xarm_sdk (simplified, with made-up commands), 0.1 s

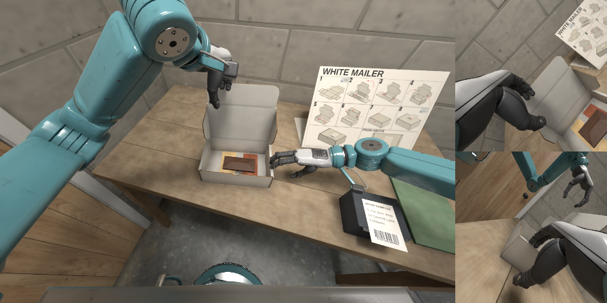R 438 -183 67, 11 49 -86, 16 85 50, 73, tips 15 3 124, 21 91 125, 4 91 125. L 512 16 298, 16 -6 -98, -93 34 -17, 50, tips 15 -15 124, 21 -79 126, 4 -80 125. Base. Head 0 52. Camera 156 0 520, 62 0 -78, 0 -100 0
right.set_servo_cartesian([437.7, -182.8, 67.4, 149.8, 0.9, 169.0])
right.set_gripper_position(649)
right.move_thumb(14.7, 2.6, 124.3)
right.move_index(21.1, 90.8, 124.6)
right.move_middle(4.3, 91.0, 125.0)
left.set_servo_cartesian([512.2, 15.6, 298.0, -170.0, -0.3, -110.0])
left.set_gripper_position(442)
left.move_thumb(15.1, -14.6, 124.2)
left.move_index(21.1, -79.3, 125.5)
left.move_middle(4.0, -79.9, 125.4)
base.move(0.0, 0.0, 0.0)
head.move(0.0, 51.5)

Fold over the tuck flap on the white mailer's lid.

right.set_servo_cartesian([437.5, -185.3, 54.4, 152.1, 0.0, 168.6])
right.set_gripper_position(515)
right.move_thumb(14.8, 2.7, 124.3)
right.move_index(21.1, 90.8, 125.6)
right.move_middle(3.9, 73.3, 124.2)
left.set_servo_cartesian([548.3, -0.6, 314.5, -169.2, -0.1, -101.6])
left.set_gripper_position(406)
left.move_thumb(15.2, -17.8, 124.3)
left.move_index(21.1, -76.7, 125.5)
left.move_middle(4.0, -78.1, 125.4)
base.move(-0.1, 0.1, 0.0)
head.move(0.1, 51.5)
